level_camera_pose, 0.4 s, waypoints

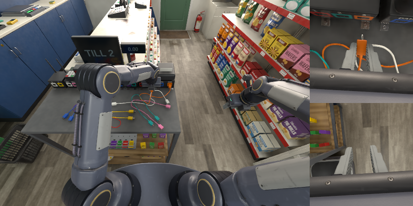R 381 495 367, -1 94 34, 100 0 1, 31. L -22 578 575, 0 94 34, 100 0 0, 17. Base. Head 0 52. Camera 1506, 0 79 62, 100 0 0
R595624342499594534600500501031 L495644394500594534600500500017 B500500500 E500500

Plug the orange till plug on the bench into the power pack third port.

R595624342500594534600500501031 L494645402500594535600500500000 E500499
